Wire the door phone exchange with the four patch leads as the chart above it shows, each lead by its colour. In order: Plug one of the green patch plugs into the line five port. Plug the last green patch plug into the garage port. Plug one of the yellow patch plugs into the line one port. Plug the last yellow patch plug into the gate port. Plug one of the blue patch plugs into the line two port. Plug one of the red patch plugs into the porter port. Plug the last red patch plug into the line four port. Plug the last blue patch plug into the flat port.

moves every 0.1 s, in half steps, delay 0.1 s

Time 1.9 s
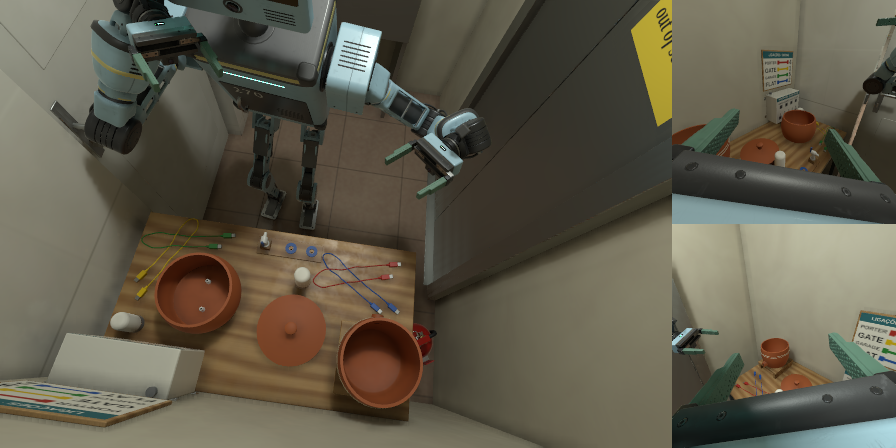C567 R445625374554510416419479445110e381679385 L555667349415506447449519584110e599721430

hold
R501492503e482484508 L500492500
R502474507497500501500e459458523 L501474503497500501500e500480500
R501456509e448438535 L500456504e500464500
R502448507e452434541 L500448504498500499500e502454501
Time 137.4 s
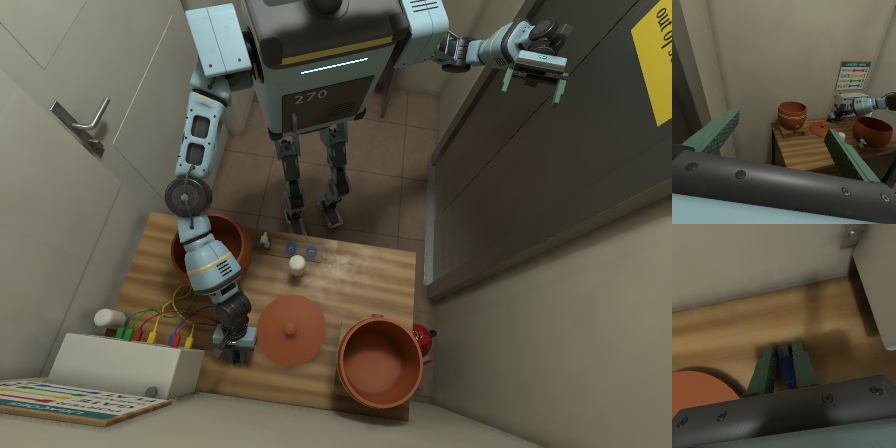C567 R448772251494579439401501510022e426692347 L635653399459506409411520541110e626706493

hold
R502506505502500501500
R500506504
hold
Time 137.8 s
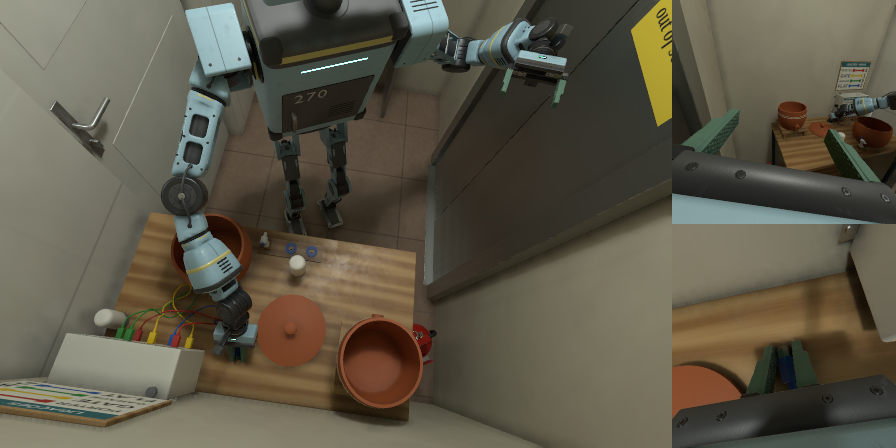C567 R448772252494579439401500510022e425691347 L635654399459506409411519541110e626706493

R500506504503500499512
R500502504
R499500504
R496496509504496500500
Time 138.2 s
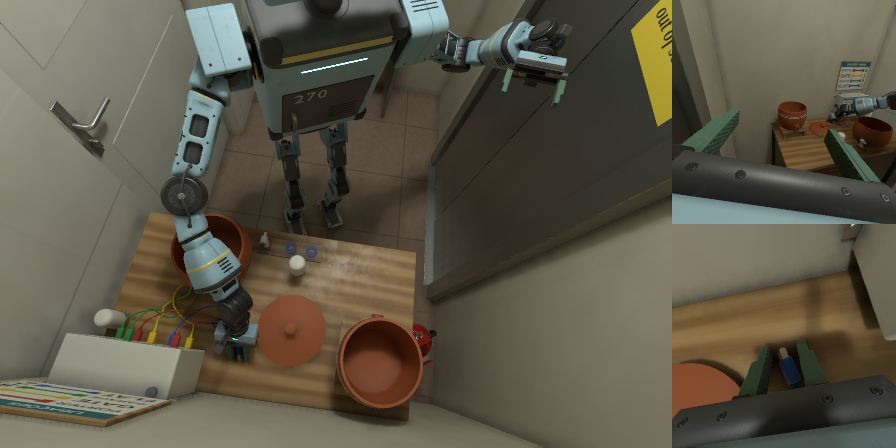C567 R449772252494580440400500510033e425691347 L635654399459506409411519541110e626706493

R498494516509492499500
R501494520509490499500
R504498519509490499500
R500500511
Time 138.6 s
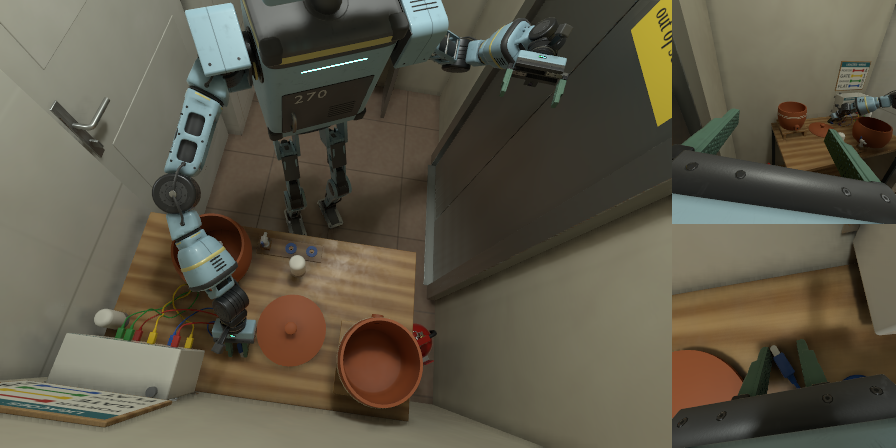C567 R449771256499584445400500503034e420689347 L635653399459506409411520541110e626706493

R501500503
hold
hold
R504496501502494507500
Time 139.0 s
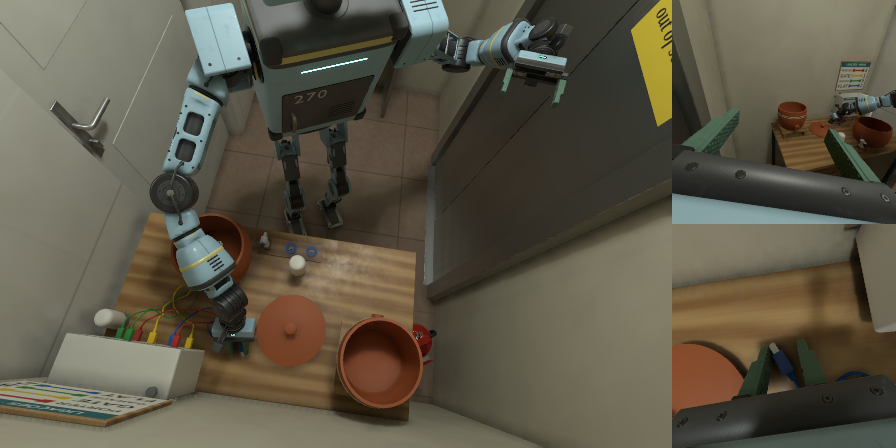C567 R449771256499584445400500503034e420688347 L635653399459506409411520541110e626706493

R505492504501488515500
R509490505499482519500
R510490508498478523500
R507490509497476525500
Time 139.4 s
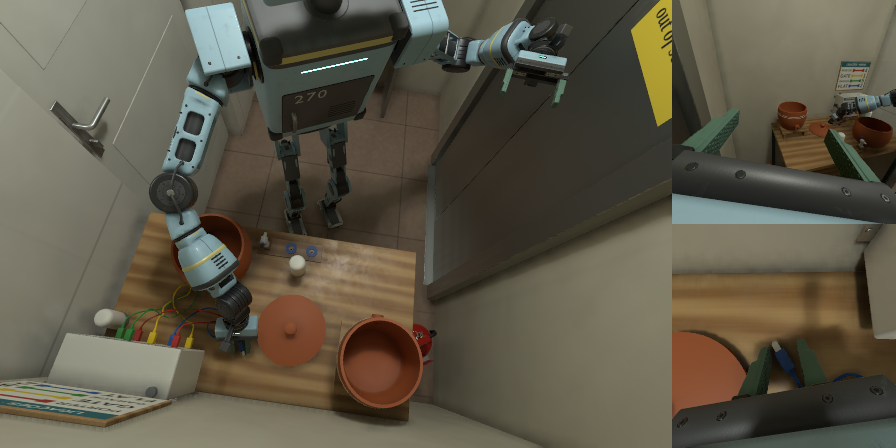C567 R450769258494583445401486490034e420687347 L635653399459506409411520541110e626706493

R505494508496476522500
R503498508496476520500
R503498508495478518500
R504498506497482514500
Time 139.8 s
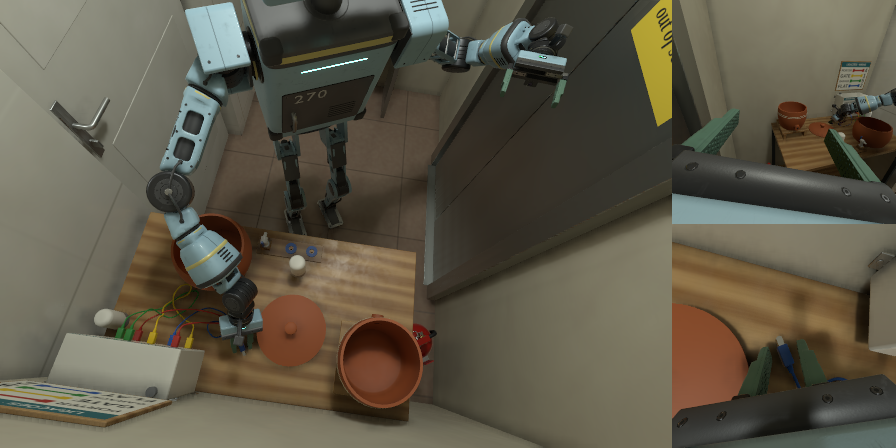C567 R452768259491580441408471474034e419685347 L635653399459506409411519541110e626706493

R502498505498488510500
R501500503498494506500
R500500500
hold
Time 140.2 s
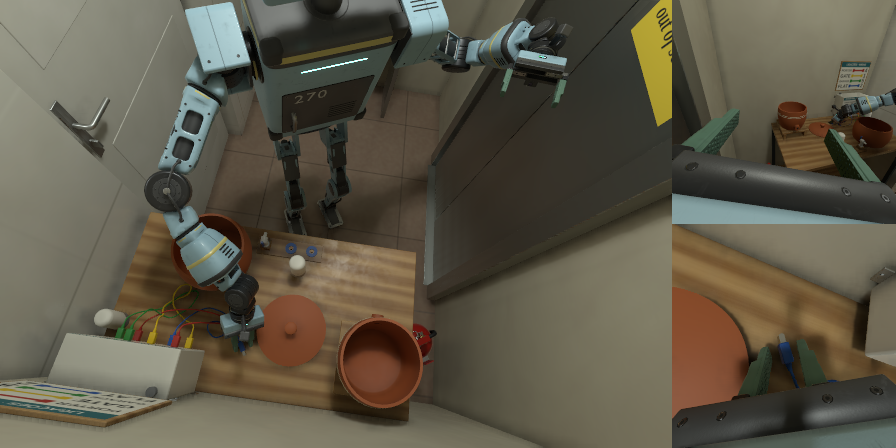C567 R452768260491579439411466469034e418685347 L635653399459506409411519541110e626706493

hold
R503500503500492500488
R506500507500484500500
R504504506500488500500
R502508501
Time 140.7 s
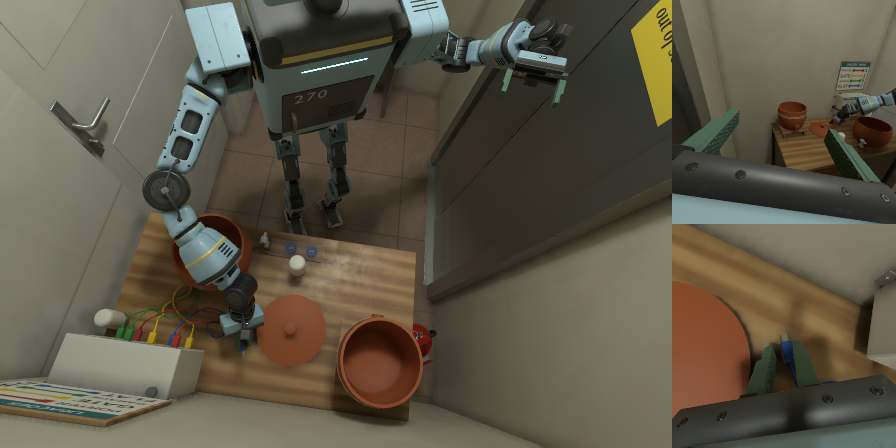C567 R453768261495579439414466463022e416685347 L635653399459506409411520541110e626706493

R502510501
R500506500
hold
hold
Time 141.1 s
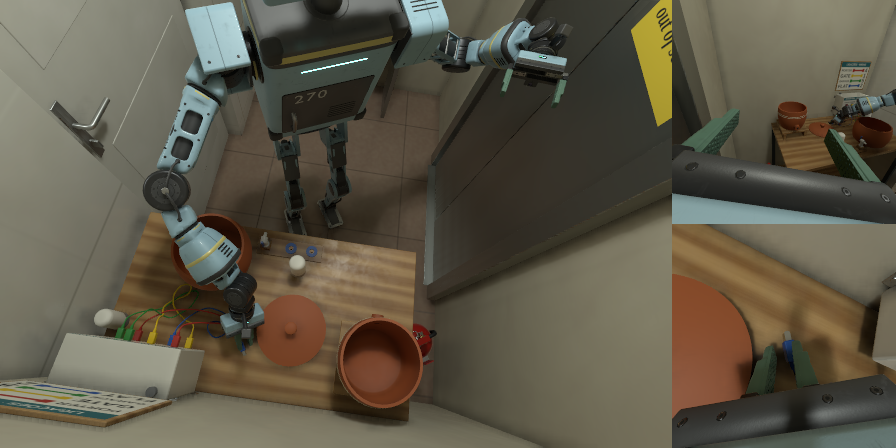C567 R453769261495579438414466462022e417685347 L635653399459506409411520541110e626706493

R500504500
hold
hold
R493502497
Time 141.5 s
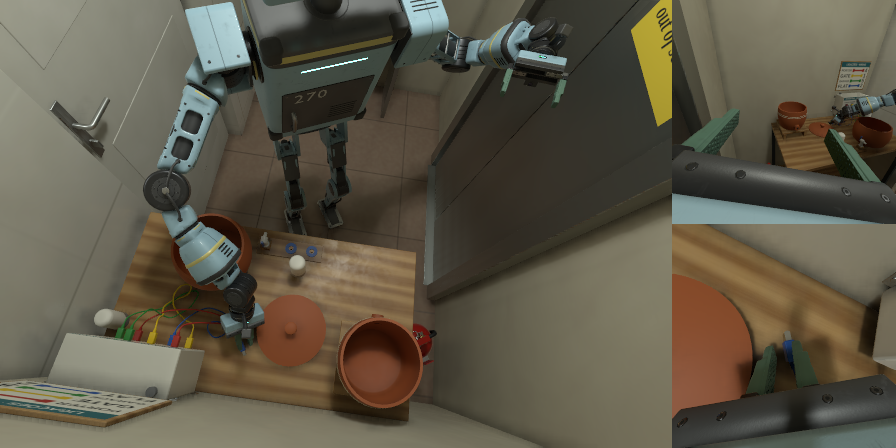C567 R453770261495579438414465462022e417685347 L635653399459506409411519541110e626706493

R487502495
R485504494501500498500
R487506495502500494500
R489508496503500493500
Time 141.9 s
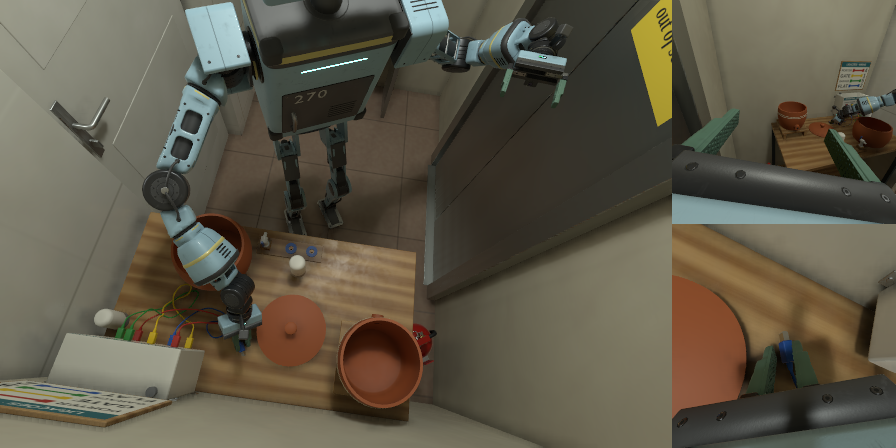C567 R451770260496579439414466462022e416685348 L635654399459506409411519541110e626706493

R493508497504500495500
R495502496
R497500497501500498497
R498500499500500500496
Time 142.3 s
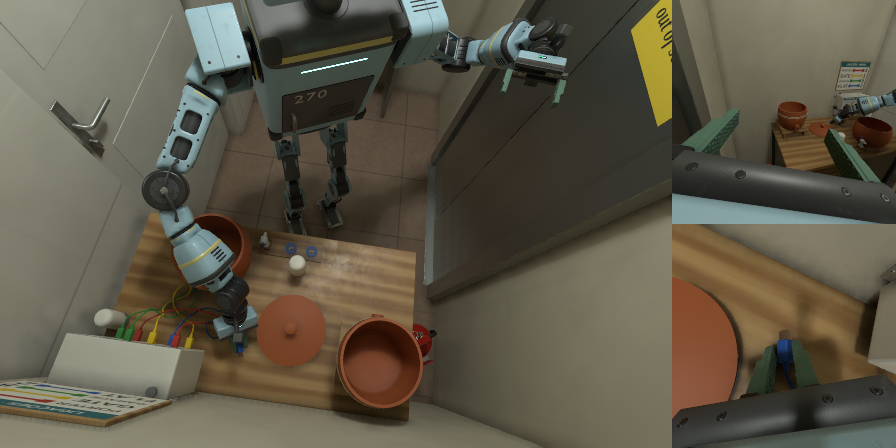C567 R449771259499580440413470462020e416686348 L635653399459506409411519541110e626706493

R500500500500500500500
hold
R500500500500500500490
R500500500500500500490
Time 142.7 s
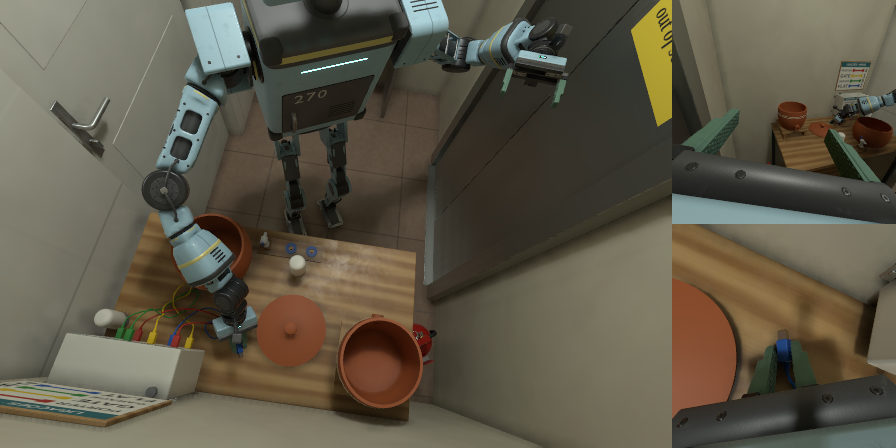C567 R449771259499580440413470462016e416686348 L635653399459506409411520541110e626706493

R500500500500500500492
R500500500500500500492
R500500500500500500492
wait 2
R498480506500504494500
R497458514501510486500e463472507
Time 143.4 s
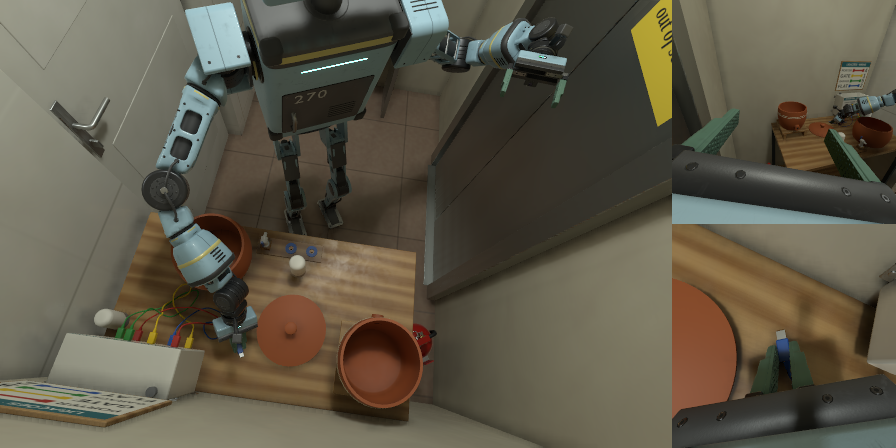C567 R449769260500580440412472463015e415685348 L635654399459506409411519541110e626706493

R492434521502518479500e448460512
R490420526502522477500e439456519
R488406530503524482500
R485396533502524484500
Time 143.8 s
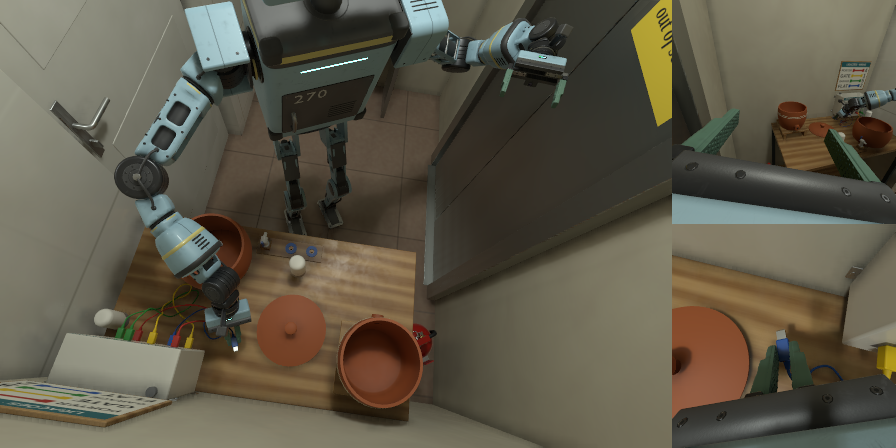C567 R447752265503581441404486477015e402675352 L635654399459506409411519541110e626706493

R482392534502524484500
R474396535504526484500
R452410535504526489500
R429426534503526493500
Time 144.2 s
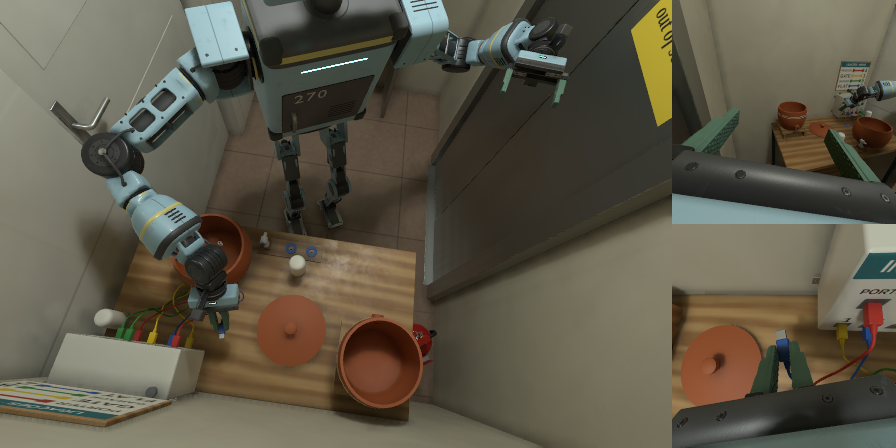C567 R438728274500582442400498498015e390667360 L635653399459506409411519541110e626706493

R408450533500522494500
R394468530501520498500
R389482526500518500500
R391488520500514500500
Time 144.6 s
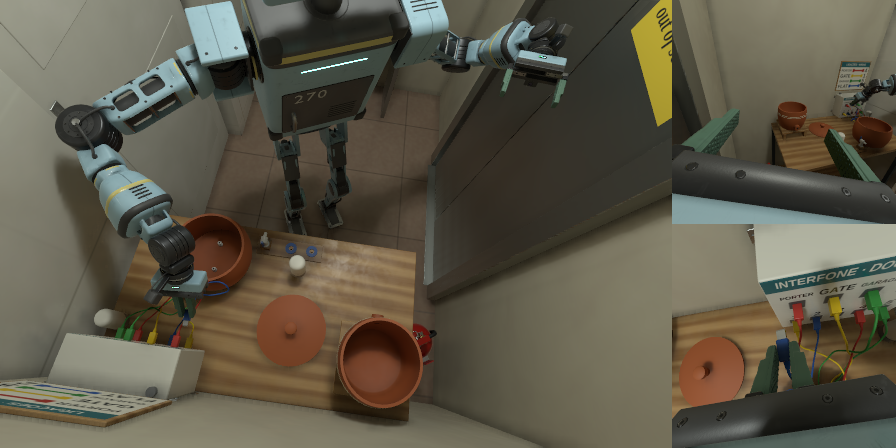C567 R418722280494582443401500512015e378662373 L635653399459506409411520541110e626706493

R393496516
R395500515
R396504513
R396506509
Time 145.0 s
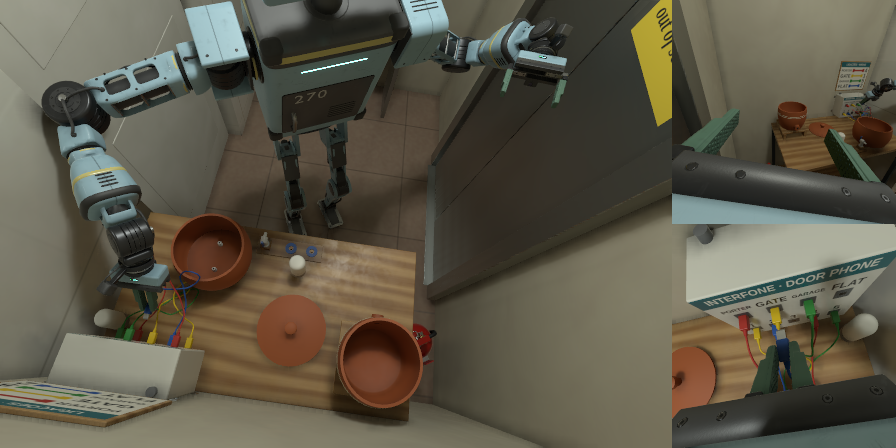C567 R392722284492582443401501514015e372658384 L635653399459506409411520541110e626706493

R402514505
R411524497499502502500
R430542486
R453552473
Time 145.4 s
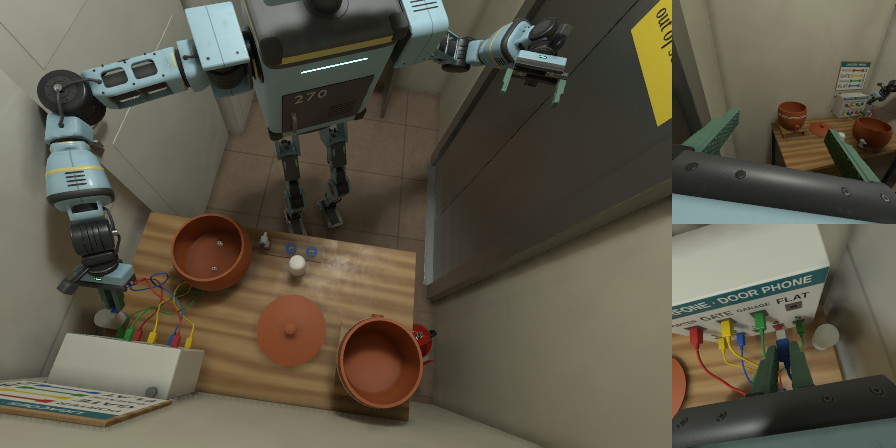C567 R374729282491582443401500515015e371658387 L635653399459506409411520541110e626706493

R474542466
R488524465500500500500
R495510479
R498504493
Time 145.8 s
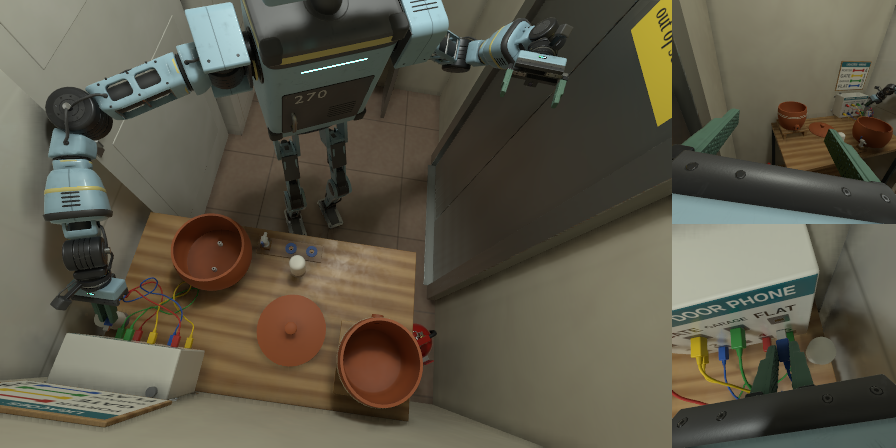C567 R372734276491582443401500515015e374661380 L635653399459506409411519541110e626706493

hold
hold
R498498493
R498498484
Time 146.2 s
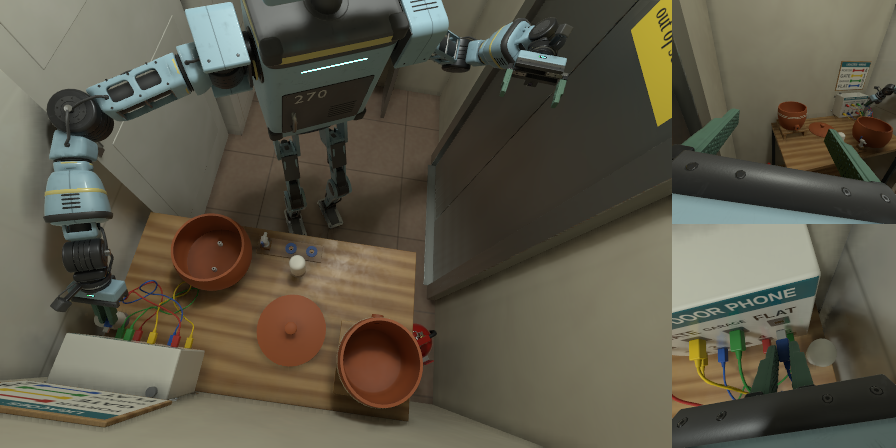C567 R372733275491582443401500515015e374662379 L635653399459506409411520541110e626706493

R498500484
R499500487
R497500490
R497500492
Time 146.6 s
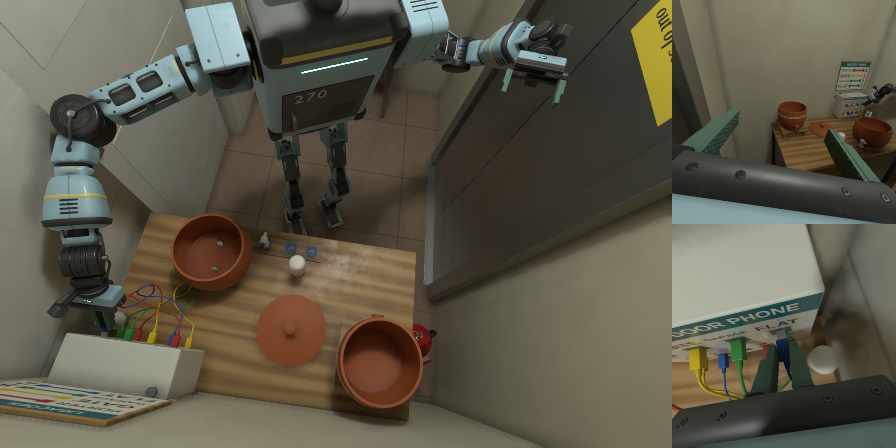C567 R371734273492582443401500515015e376663377 L635653399459506409411520541110e626706493

R498500493
hold
hold
R497500486
R495500479
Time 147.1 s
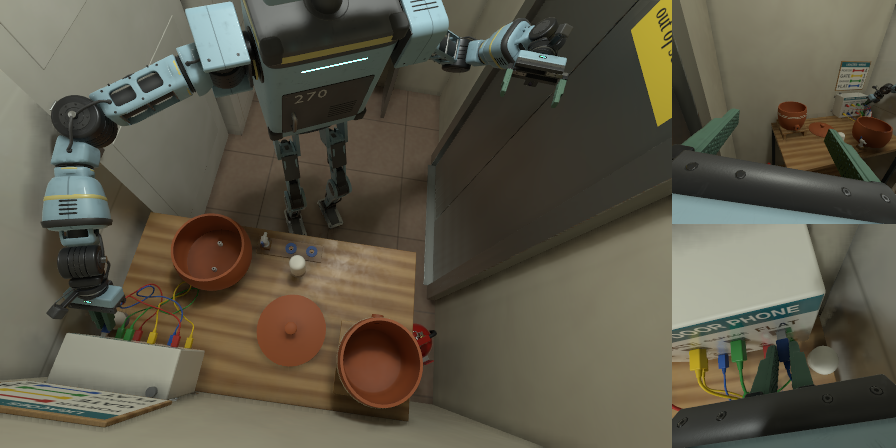C567 R371733273492582444401500515015e376663376 L635653400459506409411520541110e626706493

R495500470
R494500461
R493500458
R495502468
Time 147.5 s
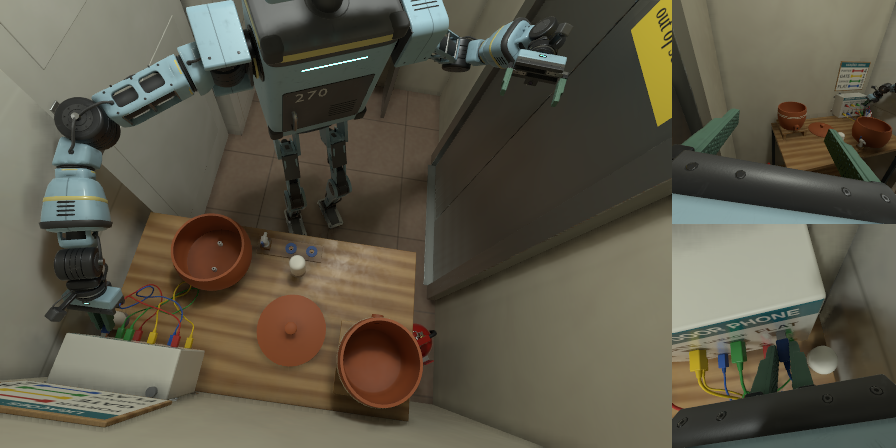C567 R371733270492583445401500515015e378664373 L635653400459506409411520541110e626706493

R496502488
R498502499
R500500504
R502500507
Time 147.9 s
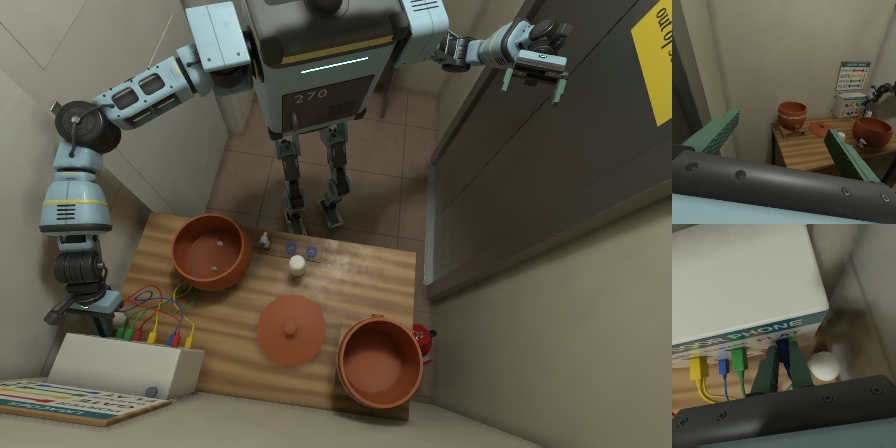C567 R371733270491582443401500515015e377664375 L635653399459506409411520541110e626706493

hold
hold
R500500494
R498500484
